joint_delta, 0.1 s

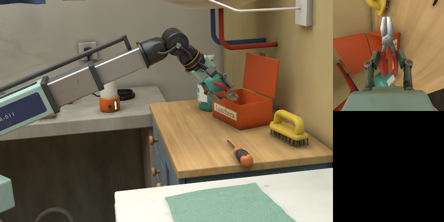R joints 39 109 119 121 9 -68 -103, 700 -487 128, 59 -30 -75, -67 33 -67, 48. Torso joints 434. Base. Camera -483 -1315 483, 71 64 -28, 66 -75 -5

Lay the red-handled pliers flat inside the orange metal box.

R478497507507486499524490 B500500500
